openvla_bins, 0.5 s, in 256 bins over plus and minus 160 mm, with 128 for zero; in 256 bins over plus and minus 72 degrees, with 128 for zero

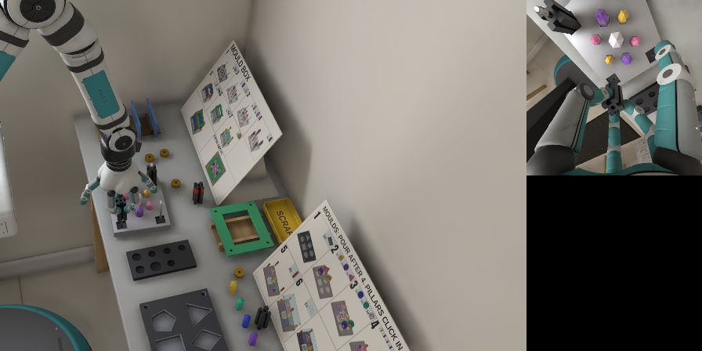R -362 71 1555, -13 67 73, 32 72 -61, 22, tips 0 -18 147, 90 -29 145, 11 16 146, -11 16 146, -89 -29 145. Base. Camera 1335, 15 -68 -72

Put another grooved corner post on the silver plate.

124 146 146 128 128 128 11 128 128 128 128 128 128 128 128 128 128 128 128 128 128 128 128 128 128
